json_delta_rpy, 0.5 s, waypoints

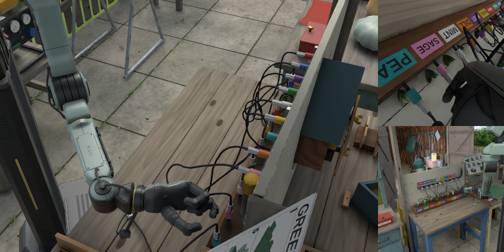R 369 -661 166, 53 -84 11, 84 50 -21, 22, tips 22 28 129, 23 86 130, 8 52 89, -14 48 79. Base. Camera 164 -1175 980, 21 71 -68, 96 -29 0

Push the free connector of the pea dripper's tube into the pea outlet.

{"arm": {"position": {"x": -83.6, "y": 39.5, "z": -27.1}, "rotation": {"roll": 16.8, "pitch": 13.3, "yaw": 6.7}, "grip": 0.18, "thumb": {"thumb_x": 0.0, "thumb_y": 1.0, "thumb_z": 0.0}, "index": {"index_x": 0.0, "index_y": -1.8, "index_z": -0.1}, "middle": {"middle_x": 0.0, "middle_y": 0.0, "middle_z": 0.2}, "ring": {"ring_x": 0.0, "ring_y": -0.1, "ring_z": 0.6}}}
